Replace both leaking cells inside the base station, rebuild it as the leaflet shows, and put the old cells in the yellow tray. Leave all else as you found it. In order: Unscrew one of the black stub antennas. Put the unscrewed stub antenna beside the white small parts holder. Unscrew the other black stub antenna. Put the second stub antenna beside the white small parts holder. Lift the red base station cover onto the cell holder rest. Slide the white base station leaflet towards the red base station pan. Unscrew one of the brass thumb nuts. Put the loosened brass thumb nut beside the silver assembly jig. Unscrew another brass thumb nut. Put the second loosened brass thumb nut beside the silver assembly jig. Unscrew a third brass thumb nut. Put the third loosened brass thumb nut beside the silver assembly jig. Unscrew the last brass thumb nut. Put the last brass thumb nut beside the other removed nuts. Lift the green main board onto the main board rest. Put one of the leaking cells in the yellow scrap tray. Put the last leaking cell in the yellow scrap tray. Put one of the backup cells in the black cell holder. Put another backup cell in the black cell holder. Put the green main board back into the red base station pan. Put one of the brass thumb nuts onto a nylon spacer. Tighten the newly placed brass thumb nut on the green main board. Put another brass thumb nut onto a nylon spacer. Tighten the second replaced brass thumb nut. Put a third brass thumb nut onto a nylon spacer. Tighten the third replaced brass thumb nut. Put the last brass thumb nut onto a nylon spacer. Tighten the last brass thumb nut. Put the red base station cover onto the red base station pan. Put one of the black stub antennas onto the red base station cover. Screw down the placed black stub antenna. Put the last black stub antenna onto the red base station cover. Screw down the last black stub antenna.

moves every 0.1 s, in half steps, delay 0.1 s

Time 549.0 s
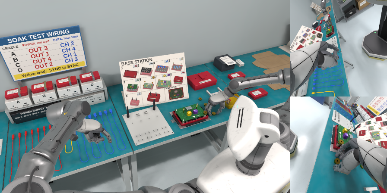C540 R600740502500600500400500497025t515530635i526572636m507570636r489543571e680642457 L443686401488599492420486441000t527415602i531381631m506456570r489459563e433620307

Rt501505500i499493500m500494500
Rt501504500i500493500m500494500
Rt500500499i500492499m500499499
Rt501504499i500497499m500497499
Rt501511497i499496498m500495497r500500498
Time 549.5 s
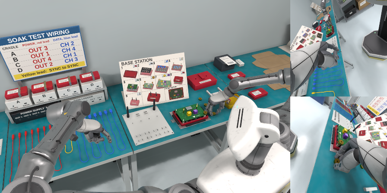C540 R600740502500600500400500497016t515531635i526563636m507565636r489543571e680642457 L443686401488599492420486441000t527415602i531381631m506456570r489459563e433620307

Rt502516496i498495497m500493497r500500497
Rt501513497i499495498m500495498r500500497
Rt501512497r500500497
Rt501511497r500500497
Rt501511497m499494498r500500497
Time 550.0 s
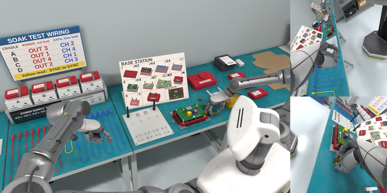C540 R600740502500600500400500497014t516534634i526564635m507564636r489544567e680642457 L443686401488599492420486441000t527415602i531381631m506456570r489459563e433620307

hold
Rt501512497i498494498r500501497
R502490499
R502482499
R500474497t501511497r500501498
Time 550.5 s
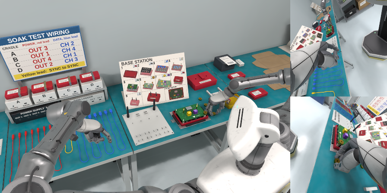C540 R600739502500600500400500498014t516534634i526564635m506564636r489544563e680641456 L443686401488599492420486441000t527415602i531381631m506456570r489459563e433620307

R499470498
R499468498
R500472497t501511497r499501499
hold
hold
